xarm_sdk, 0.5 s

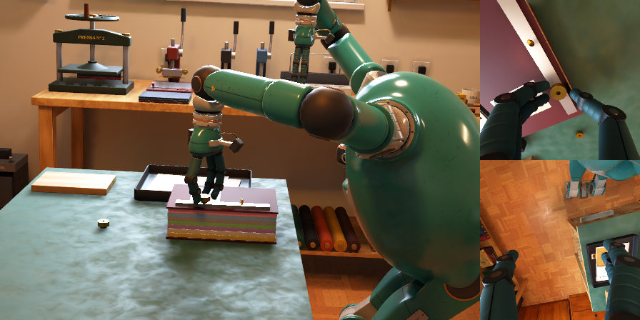R 308 -226 281, 0 0 -100, 0 100 0, 126, tips 0 -75 146, 12 74 147, -12 74 147. L 427 380 100, 1 0 -100, 32 95 1, 31, tips 0 24 146, 12 -24 146, -12 -24 147. Base. Camera 79 1731 538, 19 -95 -25, -98 -21 5
right.set_servo_cartesian([308.3, -226.2, 280.5, 179.9, 0.1, -179.9])
right.set_gripper_position(850)
right.move_thumb(0.0, -74.9, 145.6)
right.move_index(11.5, 73.6, 146.7)
right.move_middle(-11.5, 73.6, 146.7)
left.set_servo_cartesian([426.6, 380.4, 100.4, 179.6, 0.6, 161.5])
left.set_gripper_position(209)
left.move_thumb(0.0, 24.3, 145.6)
left.move_index(11.5, -23.7, 146.4)
left.move_middle(-11.5, -23.9, 146.6)
base.move(0.0, 0.0, 0.0)

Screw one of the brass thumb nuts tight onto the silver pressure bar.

right.set_servo_cartesian([308.6, -226.0, 280.4, 179.9, 0.1, -179.9])
left.set_servo_cartesian([424.3, 379.4, 100.4, 180.5, 0.3, 224.1])
left.set_gripper_position(212)
left.move_thumb(0.0, 24.2, 145.7)
left.move_index(11.5, -24.3, 146.4)
left.move_middle(-11.5, -24.6, 146.7)
base.move(0.0, 0.1, 0.0)
